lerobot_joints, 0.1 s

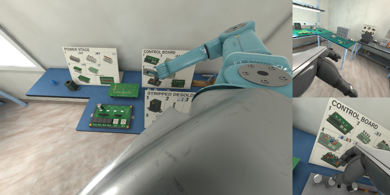R joints 82 77 -117 117 27 -67 136, 401 -440 926, 19 14 -97, 43 -90 -4, 36, tips 15 21 124, 21 72 125, 4 73 126. L joints 133 36 -134 141 66 -106 -148, 421 297 1185, 76 11 -64, 15 -99 0, 96, tips 15 12 123, 21 -106 124, 4 -106 125. Torso joints 405. Base. Head -44 56. Camera 90 -49 1449, 40 -38 -83, -69 -72 0
{"right_j1.pos": 81.6, "right_j2.pos": 77.2, "right_j3.pos": -116.6, "right_j4.pos": 117.2, "right_j5.pos": 27.4, "right_j6.pos": -67.0, "right_j7.pos": 135.8, "right_grip.pos": 38, "right_thumb_x.pos": 14.7, "right_thumb_y.pos": 21.0, "right_thumb_z.pos": 124.3, "right_index_x.pos": 20.7, "right_index_y.pos": 72.0, "right_index_z.pos": 125.5, "right_middle_x.pos": 3.9, "right_middle_y.pos": 72.9, "right_middle_z.pos": 125.8, "left_j1.pos": 133.0, "left_j2.pos": 36.5, "left_j3.pos": -133.7, "left_j4.pos": 141.4, "left_j5.pos": 65.7, "left_j6.pos": -106.2, "left_j7.pos": -147.9, "left_grip.pos": 100, "left_thumb_x.pos": 15.2, "left_thumb_y.pos": 12.0, "left_thumb_z.pos": 123.1, "left_index_x.pos": 21.2, "left_index_y.pos": -105.6, "left_index_z.pos": 124.3, "left_middle_x.pos": 4.1, "left_middle_y.pos": -106.2, "left_middle_z.pos": 125.3, "t1.pos": 405.1, "forward.pos": 0.0, "left.pos": 0.0, "turn_left.pos": 0.0, "pan.pos": -43.7, "tilt.pos": 56.1}

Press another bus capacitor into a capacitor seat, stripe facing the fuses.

{"right_j1.pos": 79.6, "right_j2.pos": 64.0, "right_j3.pos": -116.8, "right_j4.pos": 108.8, "right_j5.pos": 35.1, "right_j6.pos": -75.5, "right_j7.pos": 140.2, "right_grip.pos": 38, "right_thumb_x.pos": 14.8, "right_thumb_y.pos": 21.3, "right_thumb_z.pos": 124.3, "right_index_x.pos": 20.7, "right_index_y.pos": 72.1, "right_index_z.pos": 125.5, "right_middle_x.pos": 3.9, "right_middle_y.pos": 73.0, "right_middle_z.pos": 125.7, "left_j1.pos": 133.2, "left_j2.pos": 36.6, "left_j3.pos": -133.6, "left_j4.pos": 141.5, "left_j5.pos": 65.8, "left_j6.pos": -106.2, "left_j7.pos": -148.0, "left_grip.pos": 100, "left_thumb_x.pos": 15.1, "left_thumb_y.pos": 11.9, "left_thumb_z.pos": 123.1, "left_index_x.pos": 21.2, "left_index_y.pos": -105.6, "left_index_z.pos": 124.3, "left_middle_x.pos": 4.1, "left_middle_y.pos": -106.1, "left_middle_z.pos": 125.3, "t1.pos": 404.2, "forward.pos": -0.1, "left.pos": 0.0, "turn_left.pos": 0.0, "pan.pos": -43.6, "tilt.pos": 56.1}
